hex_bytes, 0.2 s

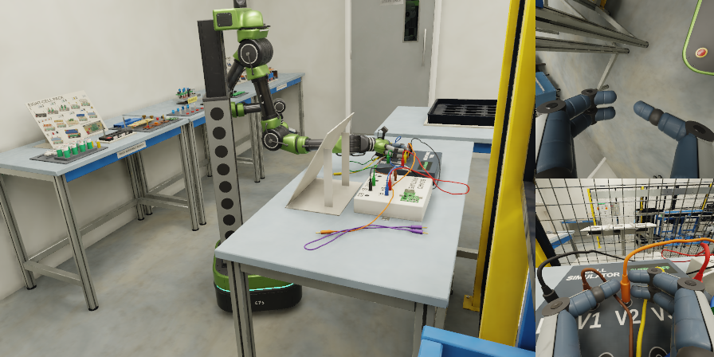R 534 559 1632, 85 14 -50, -50 -5 -86, 10, tips 0 -14 130, 12 12 131, -12 14 131. L 92 699 2318, 55 84 3, -83 55 -4, 21, tips 0 20 130, 12 -18 131, -12 -18 131. Base. Camera 1505, -3 36 93, 100 7 0

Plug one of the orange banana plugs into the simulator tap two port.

800800800800800800FFF80081C8048007FA8048007E67FF800800800800800800D5C800800800800800800800800800800800800
